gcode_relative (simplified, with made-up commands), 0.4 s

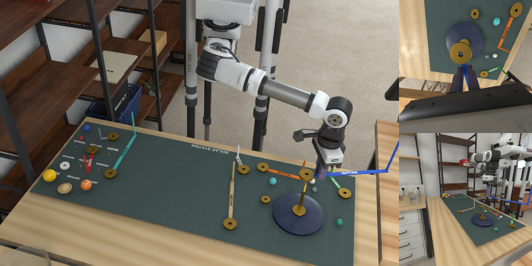R 658 409 206, 1 0 -100, -93 -37 -1, 11. Base. Camera 1542 305 1086, -72 -21 -66, -29 96 0

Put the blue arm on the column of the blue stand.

G91 G1 X-3.0 Y2.9 Z-5.7 A0.0 B-0.1 C0.7 S0.5
